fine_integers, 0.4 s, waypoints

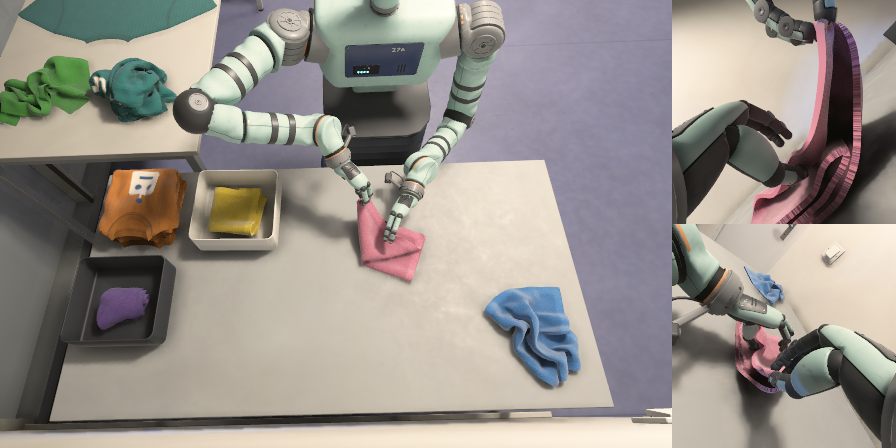R 415 -61 861, 20 15 -97, 78 57 24, 0, tips 14 35 103, 19 48 105, 3 47 104. L 501 8 807, 67 -31 -67, -61 28 -74, 35, tips 13 -16 104, 18 -63 105, 3 -63 105. Base. Camera 926 -114 1797, -42 -2 -91, 2 100 -3
41508,-6109,86115,13611,26889,3362,0,1399,3543,10287,1858,4830,10489,346,4691,10387,50094,778,80696,-13671,21272,-9494,3477,1267,-1569,10441,1787,-6302,10541,317,-6308,10539,0,0,0

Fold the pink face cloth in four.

41495,-6123,86125,13607,26887,3361,0,1472,4530,9856,1716,3884,10123,358,4466,10285,50094,778,80496,-13720,21362,-9370,3507,1275,-1539,10442,1792,-6314,10540,312,-6332,10545,17,8,1
